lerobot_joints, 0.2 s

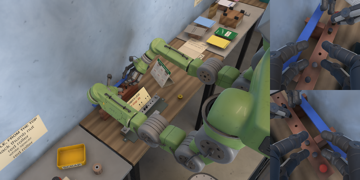R joints 3 14 55 25 66 -88 50, 695 -77 117, 37 60 -71, 85 -53 0, 20, tips 18 -18 147, 18 18 147, -18 18 147, -18 -18 147. L joints -1 21 45 29 68 -91 49, 692 30 117, 29 -64 -71, -91 -41 0, 20, tips 18 18 147, 18 -18 147, -18 -18 146, -18 18 146. Torso joints 760. Base. Camera 20 602 1078, 46 -50 -74, -77 -64 -5
{"right_j1.pos": 3.3, "right_j2.pos": 14.5, "right_j3.pos": 55.5, "right_j4.pos": 24.6, "right_j5.pos": 65.9, "right_j6.pos": -87.8, "right_j7.pos": 49.7, "right_grip.pos": 16, "right_thumb_x.pos": 18.4, "right_thumb_y.pos": -17.9, "right_thumb_z.pos": 146.6, "right_index_x.pos": 18.4, "right_index_y.pos": 17.7, "right_index_z.pos": 146.7, "right_middle_x.pos": -18.4, "right_middle_y.pos": 18.5, "right_middle_z.pos": 146.8, "right_ring_x.pos": -18.4, "right_ring_y.pos": -18.2, "right_ring_z.pos": 146.8, "left_j1.pos": -0.8, "left_j2.pos": 20.7, "left_j3.pos": 45.4, "left_j4.pos": 29.5, "left_j5.pos": 68.0, "left_j6.pos": -91.3, "left_j7.pos": 49.0, "left_grip.pos": 16, "left_thumb_x.pos": 18.4, "left_thumb_y.pos": 18.2, "left_thumb_z.pos": 146.9, "left_index_x.pos": 18.4, "left_index_y.pos": -18.3, "left_index_z.pos": 146.7, "left_middle_x.pos": -18.4, "left_middle_y.pos": -18.4, "left_middle_z.pos": 146.2, "left_ring_x.pos": -18.4, "left_ring_y.pos": 18.5, "left_ring_z.pos": 146.3, "t1.pos": 760.4, "forward.pos": 0.0, "left.pos": 0.0, "turn_left.pos": 0.0}

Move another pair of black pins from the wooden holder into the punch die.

{"right_j1.pos": 3.3, "right_j2.pos": 14.6, "right_j3.pos": 55.3, "right_j4.pos": 24.5, "right_j5.pos": 65.9, "right_j6.pos": -87.7, "right_j7.pos": 49.6, "right_grip.pos": 15, "right_thumb_x.pos": 18.4, "right_thumb_y.pos": -17.3, "right_thumb_z.pos": 146.9, "right_index_x.pos": 18.4, "right_index_y.pos": 17.8, "right_index_z.pos": 146.7, "right_middle_x.pos": -18.4, "right_middle_y.pos": 18.3, "right_middle_z.pos": 146.9, "right_ring_x.pos": -18.4, "right_ring_y.pos": -18.8, "right_ring_z.pos": 146.8, "left_j1.pos": -0.8, "left_j2.pos": 20.7, "left_j3.pos": 45.4, "left_j4.pos": 29.4, "left_j5.pos": 68.0, "left_j6.pos": -91.3, "left_j7.pos": 49.0, "left_grip.pos": 16, "left_thumb_x.pos": 18.4, "left_thumb_y.pos": 18.3, "left_thumb_z.pos": 146.9, "left_index_x.pos": 18.4, "left_index_y.pos": -17.6, "left_index_z.pos": 146.8, "left_middle_x.pos": -18.4, "left_middle_y.pos": -18.3, "left_middle_z.pos": 146.3, "left_ring_x.pos": -18.4, "left_ring_y.pos": 18.2, "left_ring_z.pos": 146.4, "t1.pos": 760.4, "forward.pos": 0.0, "left.pos": 0.1, "turn_left.pos": 0.0}
